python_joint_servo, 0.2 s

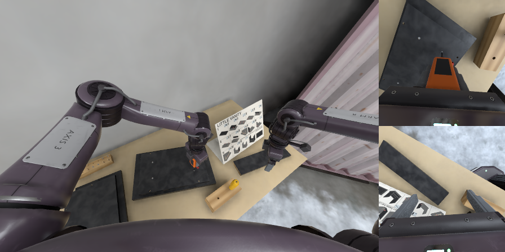R joints 110 64 -131 107 -75 -3 66, 401 -384 1004, -8 -16 -98, -90 44 0, 110. L joints 92 1 -117 88 -64 3 -56, 414 -30 954, -1 3 -100, -79 -61 -1, 42. Torso joints 864. Base. Head 0 50. Camera 129 -2 1571, 64 0 -77, 0 -100 0
right.servo_j([1.921, 1.122, -2.290, 1.869, -1.307, -0.048, 1.159])
right.gripper.move(0.110)
left.servo_j([1.608, 0.026, -2.047, 1.542, -1.124, 0.056, -0.972])
left.gripper.move(0.042)
torso.move(0.864)
base.move(0.000, 0.000, 0.000)
head.move(-0.001, 0.871)

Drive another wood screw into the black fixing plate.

right.servo_j([1.921, 1.120, -2.290, 1.865, -1.308, -0.045, 1.157])
left.servo_j([1.586, 0.025, -2.066, 1.529, -1.100, 0.048, -0.996])
left.gripper.move(0.032)
torso.move(0.863)
